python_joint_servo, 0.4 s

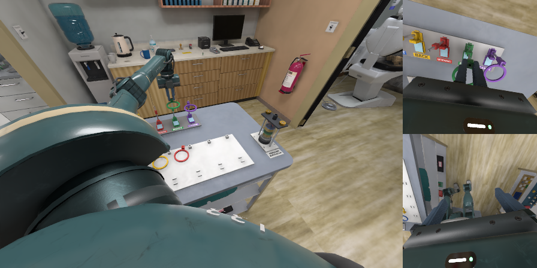R joints 133 56 -105 118 -59 98 -119, 351 -224 359, 0 0 -100, 0 -100 0, 110. L joints 64 64 -37 40 -119 99 34, 434 671 167, 0 0 -100, 91 -41 0, 14. Torso joints 434. Base. Head 46 44. Camera 86 60 546, 50 52 -69, 72 -69 0
right.servo_j([2.329, 0.972, -1.838, 2.054, -1.032, 1.706, -2.080])
right.gripper.move(0.110)
left.servo_j([1.114, 1.114, -0.651, 0.700, -2.085, 1.734, 0.600])
left.gripper.move(0.014)
torso.move(0.434)
base.move(0.000, 0.000, 0.000)
head.move(0.811, 0.767)

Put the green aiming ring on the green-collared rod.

left.servo_j([1.107, 1.116, -0.653, 0.699, -2.085, 1.722, 0.592])
left.gripper.move(0.007)
